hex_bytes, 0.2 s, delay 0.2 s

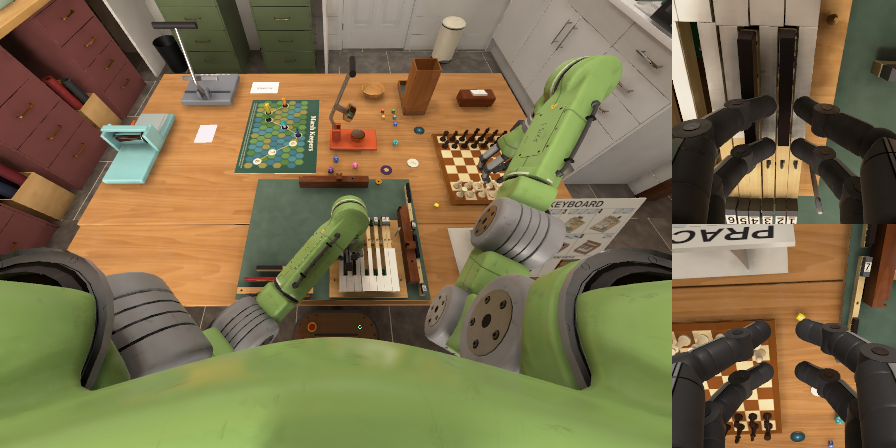R 439 498 408, 0 100 0, -100 0 1, 17, tips 18 -17 146, 18 17 147, -18 16 147, -18 -16 147. L 30 686 245, 0 100 3, -100 0 -1, 12, tips 18 14 146, 18 -14 146, -18 -14 146, -18 13 147. Base. Head 0 63. Camera 1561, 0 89 45, 100 0 0

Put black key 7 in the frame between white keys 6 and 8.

7D18528427FD8046B9DC98008008008008008008008008008008008007E1819748800800800E2E800803810800800800800800800800800800800800800800800
